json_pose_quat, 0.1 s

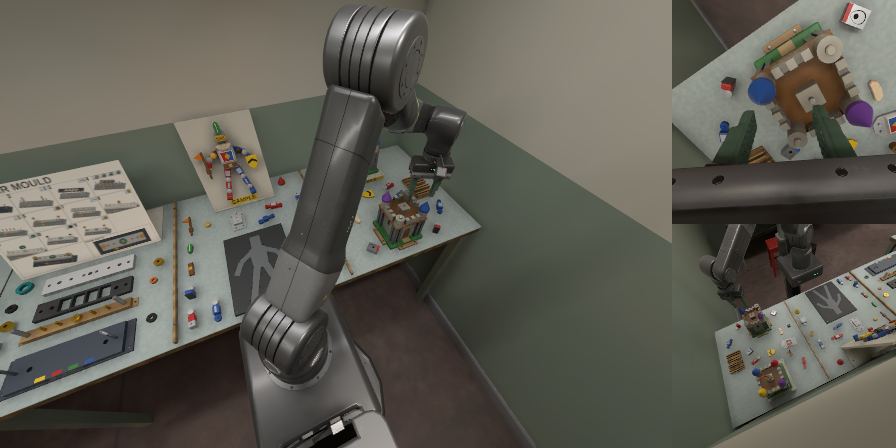R 310 -501 217, 0 0 -100, 45 90 0, 54. Base. Camera -99 -32 743, 58 -25 -77, -39 -92 0
{"arm": {"position": [0.310, -0.501, 0.217], "rotation": [0.001, 0.229, 0.974, 0.001], "gripper": 0.054}, "base": [0.000, 0.000, 0.000]}

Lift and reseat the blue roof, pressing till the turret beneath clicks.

{"arm": {"position": [0.296, -0.514, 0.216], "rotation": [0.000, 0.342, 0.940, 0.001]}}
